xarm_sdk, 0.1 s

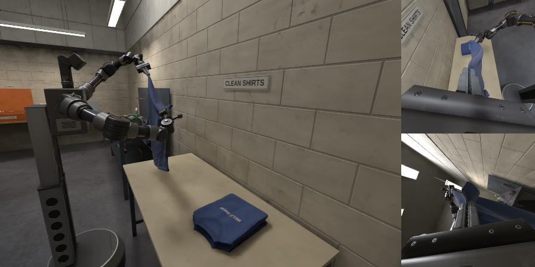R 599 -285 583, 26 89 38, 58 17 -79, 3. L 583 85 829, 17 -80 -58, -91 9 -40, 4. Base. Camera 203 -1465 722, 48 85 -24, 87 -49 2
right.set_servo_cartesian([599.5, -285.3, 583.4, -64.1, -28.2, -29.3])
right.set_gripper_position(26)
left.set_servo_cartesian([583.0, 84.6, 828.7, -145.1, -45.5, -122.4])
left.set_gripper_position(27)
base.move(0.0, 0.0, 0.0)

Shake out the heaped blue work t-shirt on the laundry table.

right.set_servo_cartesian([602.7, -296.5, 610.7, -64.1, -37.1, -33.8])
right.set_gripper_position(0)
left.set_servo_cartesian([588.0, 93.6, 826.1, -147.4, -50.3, -116.2])
left.set_gripper_position(40)
